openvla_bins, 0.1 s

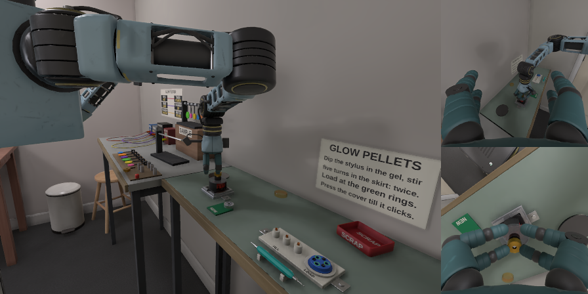R -28 91 739, -2 97 23, -6 -23 97, 15, tips 19 -15 109, 19 15 109, -19 15 109, -19 -15 109. L -222 -260 826, 88 24 -41, -46 23 -86, 112, tips 19 66 131, 19 -66 131, -19 -66 131, -19 66 131. Base. Camera 316, 2 -97 -22

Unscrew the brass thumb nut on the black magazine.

128 128 129 129 133 130 69 128 128 128 128 128 128 128 129 128 128 126 128 128 128 128 128 128 128 255 128 128 128 128 128 128 128 128 128 128 128 128 128 128 128
